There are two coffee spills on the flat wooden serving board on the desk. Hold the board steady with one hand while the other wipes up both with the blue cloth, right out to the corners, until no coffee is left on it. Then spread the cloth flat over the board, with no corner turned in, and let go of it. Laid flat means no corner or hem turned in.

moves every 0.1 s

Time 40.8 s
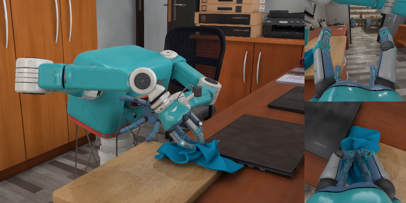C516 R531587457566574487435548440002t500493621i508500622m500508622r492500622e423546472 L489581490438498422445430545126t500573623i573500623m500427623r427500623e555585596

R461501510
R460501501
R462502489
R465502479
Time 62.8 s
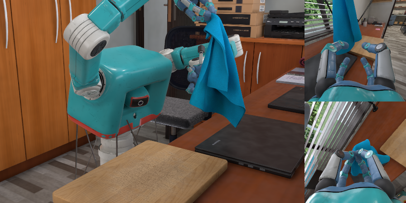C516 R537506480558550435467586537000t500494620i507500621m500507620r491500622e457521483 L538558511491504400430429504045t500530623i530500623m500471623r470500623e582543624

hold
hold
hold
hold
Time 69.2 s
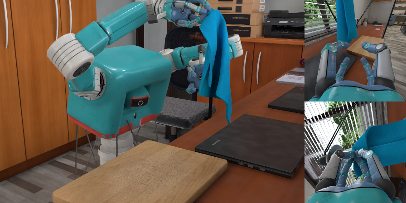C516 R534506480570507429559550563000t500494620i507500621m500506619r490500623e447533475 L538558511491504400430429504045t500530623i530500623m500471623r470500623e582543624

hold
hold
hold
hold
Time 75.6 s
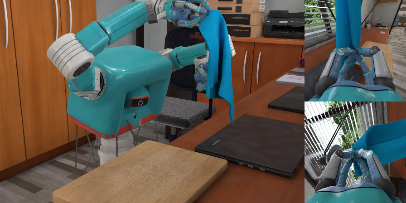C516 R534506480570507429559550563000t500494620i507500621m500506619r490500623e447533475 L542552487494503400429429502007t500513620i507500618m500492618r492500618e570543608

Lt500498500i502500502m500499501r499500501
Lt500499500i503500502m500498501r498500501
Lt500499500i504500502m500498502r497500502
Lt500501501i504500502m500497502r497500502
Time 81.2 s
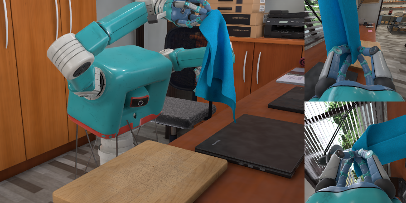C516 R534506480570507429559550563000t500494620i507500621m500506619r490500623e447533475 L538553485473504404431429517019t500516623i517500623m500483623r484500623e570549606

Lt500495500i495500500m500505500r506500500
Lt500495500i495500500m500505500r506500500
Lt500495500i495500500m500505500r506500500
Lt500495500i495500500m500505500r506500499
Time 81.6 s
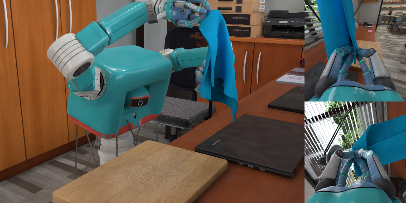C516 R534506480570507429559550563000t500494620i507500621m500506619r490500623e447533475 L538553485472504404431429517009t500510624i512500624m500488624r489500625e570549606

Lt500494500i494500500m500506500r507500499
Lt500493499i493500499m500507499r509500500
Lt500497498i491500498m500508498r510500500
Li494500498m500511500r510500499
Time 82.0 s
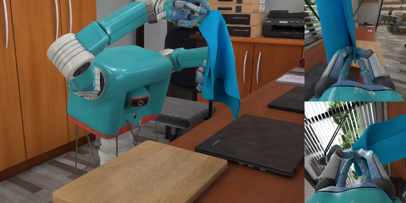C516 R534506480570507429559550563000t500494620i507500621m500506619r490500623e447533475 L538553485472504404431429517008t500510625i511500626m500489626r491500628e570549606

Lt500494497i493500497m500512499r508500496
Lt500480489i475500484m500526482r528500481
Lt500469478i461500465m500540459r543500459
Lt500463467i455500448m500544441r549500441
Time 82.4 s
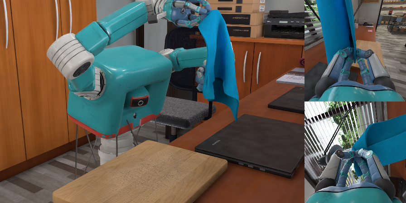C516 R534506480570507429559550563000t500494620i507500621m500506619r490500623e447533475 L538553485473504404431429517001t500507624i508500624m500492626r493500626e570549606

Lt500465468i457500450m500544445r548500443
Lm500543447r547500444
Lr547500445
Li458500451
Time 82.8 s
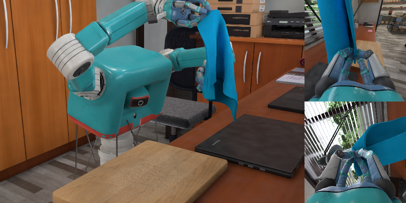C516 R534506480570507429559550563000t500494620i507500621m500506619r490500623e447533475 L538554485473504404431429517001t500506624i507500624m500492625r493500626e570549606

hold
hold
hold
hold
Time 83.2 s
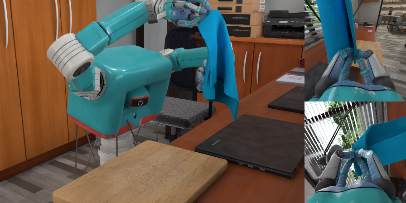C516 R534506480570507429559550563000t500494620i507500621m500506619r490500623e447533475 L538553485473504404431429517001t500506624i507500624m500492625r493500626e570549606

hold
hold
hold
hold
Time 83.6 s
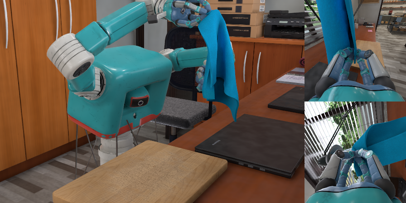C516 R534506480570507429559550563000t500494620i507500621m500506619r490500623e447533475 L538553485473504404431429517001t500506624i507500624m500492625r493500626e570549606

hold
hold
hold
hold
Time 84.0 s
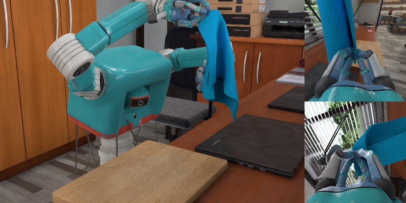C516 R534506480570507429559550563000t500494620i507500621m500506619r490500623e447533475 L538553485473504404431429517001t500506624i507500624m500492625r493500626e570549606

R500497498498499500500 L500498500500500498500
R502497494496498502500 L502496500499500497500
R504496488493497505500 L504493500498499494500
R507495482491496507500 L506492500498497491500
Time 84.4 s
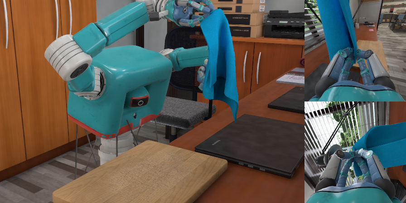C516 R536505476572506431554558561000t500494620i507500621m500506619r490500623e446534475 L540552485474504404427434517001t500506624i507500624m500492625r493500626e570548606

R510494477488494509500e488502499 L508489499498496488500
R511495474486493510500i463500459 L509488499497496486500
R511497472485493510500 L510488499497496486500
R512500472485493511500 L510488498497496486500
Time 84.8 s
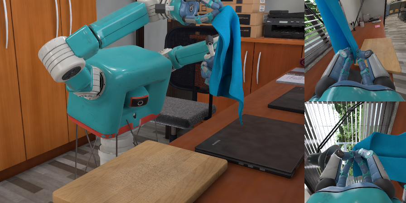C516 R540504469576503435544571555000t500493621i507500622m500506619r491500623e442535474 L544548484481505402414451514001t500506624i507500623m500492625r493500626e568541607

R500496501500500500500m500464463 L498503500501501503500i458500452
R498493502
hold
Lm500544448
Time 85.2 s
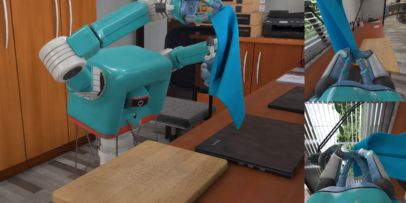C516 R540503469576502435545571555000t500493621i507500621m500506619r491500623e442535474 L543549484479505402417446515001t500506623i507500623m500492625r494500626e568542607

hold
hold
hold
hold
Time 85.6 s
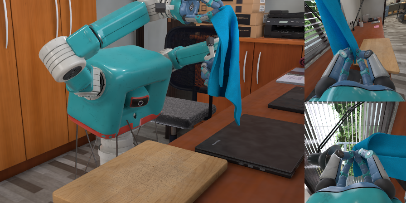C516 R540503469576502435545571555000t500493621i507500621m500506619r491500623e442535474 L543549484479505402417446515001t500506623i507500623m500492625r494500626e568542607

hold
hold
hold
hold
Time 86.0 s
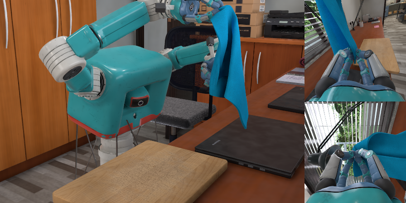C516 R540503469576502435545571555000t500493621i507500621m500506619r491500623e442535474 L543549484479505402417446515001t500506623i507500623m500492625r494500626e568542607

hold
hold
hold
hold
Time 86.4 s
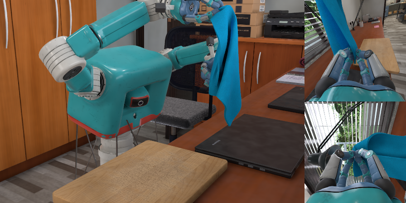C516 R540503469576502435545571555000t500493621i507500621m500506619r491500623e442535474 L543549484479505402417446515001t500506623i507500623m500492625r494500626e568542607

hold
hold
hold
hold
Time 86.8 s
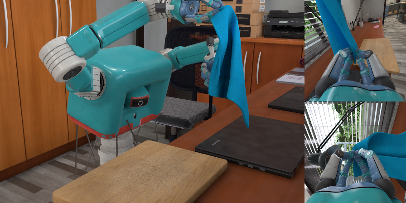C516 R540503469576502435545571555000t500493621i507500621m500506619r491500623e442535474 L543549484479505402417446515001t500506623i507500623m500492625r494500626e568542607

hold
hold
hold
hold
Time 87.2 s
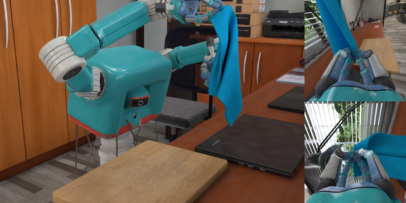C516 R540503469576502435545571555000t500493621i507500621m500506619r491500623e442535474 L543549484479505402417446515001t500506623i507500623m500492625r494500626e568542607

hold
hold
hold
hold
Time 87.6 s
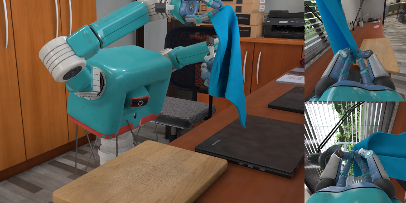C516 R540503469576502435545571555000t500493621i507500621m500506619r491500623e442535474 L543549484479505402417446515001t500506623i507500623m500492625r494500626e568542607

hold
hold
hold
hold
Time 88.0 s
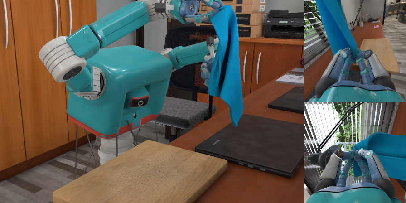C516 R540503469576502435545571555000t500493621i507500621m500506619r491500623e442535474 L543549484479505402417446515001t500506623i507500623m500492625r494500626e568542607

hold
hold
hold
hold
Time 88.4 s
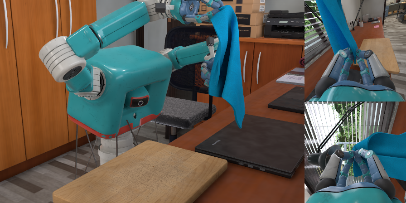C516 R540503469576502435545571555000t500493621i507500621m500506619r491500623e442535474 L543549484479505402417446515001t500506623i507500623m500492625r494500626e568542607

hold
hold
hold
hold
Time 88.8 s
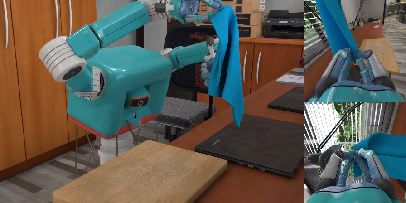C516 R540503469576502435545571555000t500493621i507500621m500506619r491500623e442535474 L543549484479505402417446515001t500506623i507500623m500492625r494500626e568542607

hold
hold
hold
hold
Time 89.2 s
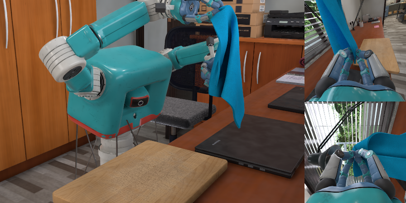C516 R540503469576502435545571555000t500493621i507500621m500506619r491500623e442535474 L543549484479505402417446515001t500506623i507500623m500492625r494500626e568542607

hold
R498499498498499501500 L500497501499500499500
R496500496497499502500 L501496500499499497500
R493501492494498504500 L503495500499498495500
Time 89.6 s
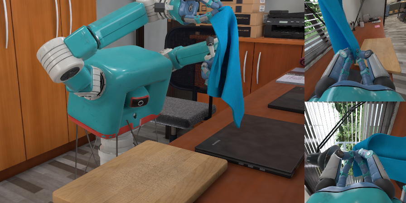C516 R540504468576502435543572554000t500493621i507500621m500506619r491500623e440535474 L543549484479505402416447515001t500506623i507500623m500492625r494500626e568541607

R491502489491497506500 L505493500498498493500
R488505485489496507500 L507492499498497490500
R487508484488496508500 L507492499498497489500
R487511484488496508500 L506491499497497489500
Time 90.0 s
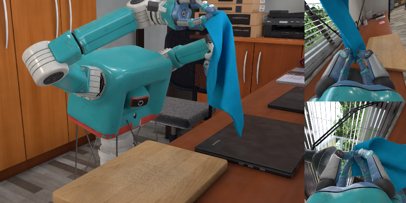C516 R535507461580500440531585542000t500493621i507500621m500506620r491500623e431538474 L546546484484505401409461512001t500506623i507500623m500492625r494500626e567538607

R488513485488496508500m500463462 L508492500497497489500
R489515486487496508500 L508492499498496488500
R490515487487496509500 L508491499498496488500
R494514487487496509500 L507491499497497489500
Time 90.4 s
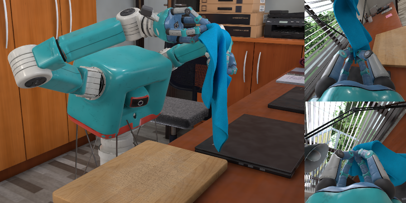C516 R531514455584499445518595526000t500493621i506500621m500506620r492500623e420540475 L550543483490504401403478508000t500505623i507500623m500492625r494500626e564534607

R501514486487496508500 L508492499497497489500
R510512482488496508500i464500460 L508492499498497489500
R517509479488496509500 L507491499498496488500
R523510480487496509500 L508491499498496488500
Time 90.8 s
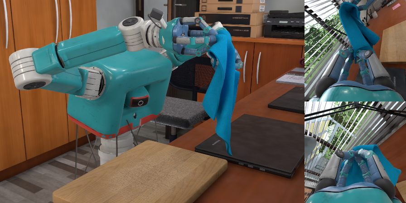C516 R535519448587500450507599511001t500493621i506500621m500507620r490500623e420542475 L554540482495502400400492505000t500505623i506500623m500492625r493500626e563531607

R524512481487496508500e519502494 L508492500497497489500
R525513483487496508500 L508491500497497489500
R526512485487496508500 L508492500498496489500
R526513487488496509500m500462460 L507491499498497488500
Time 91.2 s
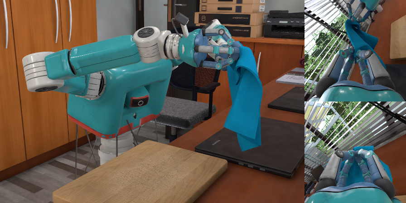C516 R548526440590501456493599489001t500492621i505500620m500507620r491500622e429543472 L558537482501499400401511499000t500505623i506500623m500492625r493500626e561529607

R525513489488496509500 L508491499497497488500
R524511492487496508500 L509492500497496489500
R521509494487496508500t500529474 L507492499498496489500
R518507495487496508500 L507491499498497489500
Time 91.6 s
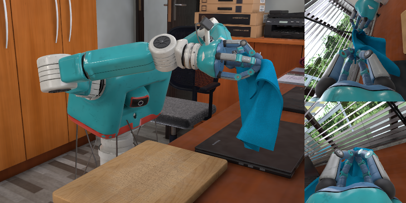C516 R559532437592505462483594470002t500491622i506500621m500507621r491500622e439544471 L562534481506495400404528493000t500505623i506500623m500492625r494500626e559527607

R518507496487496508500e517492502 L507491500497497489500
R518507496488497509500e518491503 L507492500497497488500
R517506497488497509500e518493503 L507491500498497488500
R516507498488496508500e516492504 L508491500498497489500
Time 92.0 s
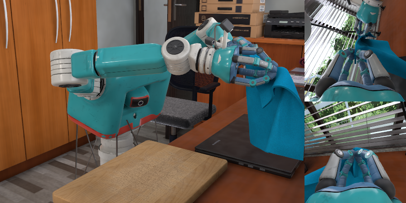C516 R567536435593509466474584452002t500491622i505500620m500507621r491500622e446540472 L565531481509491401411543488000t500505623i506500623m500492625r493500626e557527606

R515505499488496507500r540500457 L507492500498497490500
R513504499490497506500 L506493500498497491500
R511504500492498506500m500462459 L504493500498498493500
R509503500493499505500 L503494501498498494500
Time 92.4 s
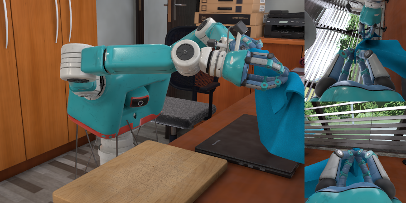C516 R572538435594512469471575441003t500491622i505500620m500507621r491500622e452537474 L568529480511488401416552484000t500505623i506500623m500492625r493500626e556527605

R507502500494499504500 L502495501498499495500
R504501499496499503500 L501495501499499497500
R502501499
hold
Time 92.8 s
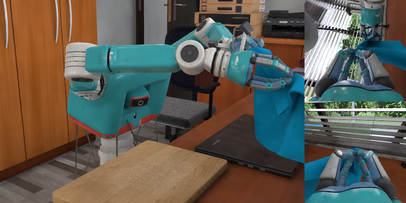C516 R575539436594514470469570436003t500490622i505500621m500507621r491500622e455537474 L569528480512486402419556482000t500505623i506500623m500492625r493500626e556527604

hold
hold
hold
hold
